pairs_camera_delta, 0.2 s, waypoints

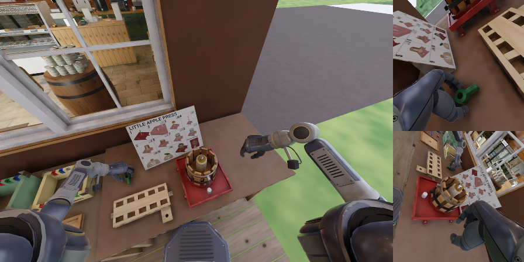R 236 114 599, 2 57 82, -97 -18 15, 14, tips 15 26 124, 15 67 125, 7 43 74, -10 40 66, -22 39 60. L -422 274 789, 0 65 76, -84 41 -36, 39, tips 15 -19 124, 23 -73 125, 6 -74 125, -10 -40 66, -22 -39 60. Base. Camera 801, 0 -65 -76

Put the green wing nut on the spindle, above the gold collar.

R: position x=+0 y=+0 z=+0 thumb thumb_x=+0 thumb_y=+0 thumb_z=+0 index index_x=+0 index_y=+0 index_z=+0 middle middle_x=+0 middle_y=+1 middle_z=+0 ring ring_x=+0 ring_y=+0 ring_z=-1 little little_x=+0 little_y=+0 little_z=+0 | L: position x=+0 y=+1 z=+2 rotation rx=+0.1 ry=+0.0 rz=+0.1 grip=-7 thumb thumb_x=+0 thumb_y=-3 thumb_z=+0 index index_x=+0 index_y=+5 index_z=+0 middle middle_x=+0 middle_y=+5 middle_z=+0 ring ring_x=+0 ring_y=+0 ring_z=+0 little little_x=+1 little_y=+0 little_z=+0 | base forward=+0 left=+0 turn_left=+0.0
